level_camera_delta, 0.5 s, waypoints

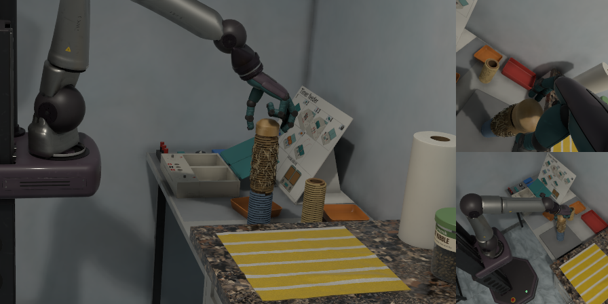R 130 461 1718, -1 100 0, 98 1 18, 66, tips 15 6 124, 24 87 125, 6 87 125, -10 40 66, -21 39 60. Base. Camera 788, 2 30 95, 100 -8 0

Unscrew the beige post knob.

R501498500499580499501t500499500i500501500m500501500r500500500l500500500 B500500500
